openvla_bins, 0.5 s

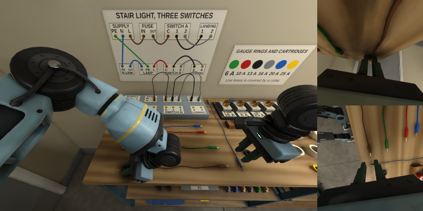R 275 158 353, -9 75 66, -4 -66 75, 23. L -123 238 408, -73 53 43, 4 66 -75, 12. Base. Head 0 42. Camera 466, 0 -74 -67

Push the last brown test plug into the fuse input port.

123 129 129 128 139 116 54 130 117 118 128 142 114 1 128 128 128 128 128
